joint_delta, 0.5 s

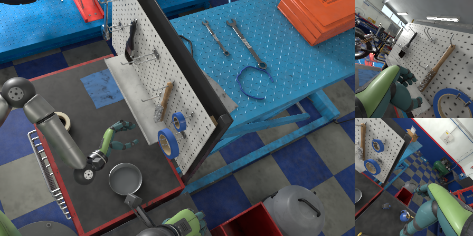R joints 159 60 -109 90 -80 104 -143, 426 -385 544, 0 0 -100, 98 -21 0, 96, tips 15 -12 123, 21 106 124, 4 106 125, -13 107 122, -28 104 102. L joints 114 4 -119 107 -154 100 14, 604 -51 296, 89 -41 -21, -46 -86 -23, 41, tips 15 -19 124, 21 -75 126, 4 -75 125, -13 -76 121, -28 -77 109. Camera 225 -374 1401, 44 21 -88, 69 -70 18

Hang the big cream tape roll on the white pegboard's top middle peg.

R500499500500500500500500 L559672456676564397367501t500501500i500499500m500499500r500499500l500499500
